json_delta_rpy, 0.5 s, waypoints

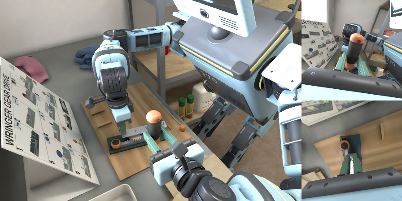R 556 -18 880, 0 -1 -100, -20 -98 0, 10. L 553 184 1035, -10 -99 -6, -100 10 -1, 31. Base. Camera 766 516 1466, -41 -66 -64, -83 56 -4

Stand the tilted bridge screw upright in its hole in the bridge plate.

{"right": {"position": {"x": 0.4, "y": 0.0, "z": -6.5}, "grip": 0.06}, "left": {"position": {"x": -0.1, "y": 0.0, "z": 0.2}, "grip": 0.20}, "base": {"forward": -0.1, "left": 0.2, "turn_left": 0.0}}
